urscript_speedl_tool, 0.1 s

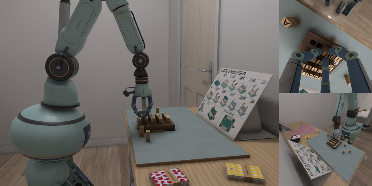R 9 285 1008, 1 100 4, -12 -4 99, 21, tips 0 -19 146, 17 9 147, -16 9 147. Base. Camera 364, -1 18 98, 100 3 0

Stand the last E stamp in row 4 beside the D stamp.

speedl(in_tool([0.018, -0.133, -0.049, 0.04, 0.00, 0.59]), a=5)
rq_move(211)
set_thumb([0.000, 0.000, 0.000])
set_index([0.000, 0.000, 0.000])
set_middle([0.000, 0.000, 0.000])
set_base([0.000, 0.000, 0.00])
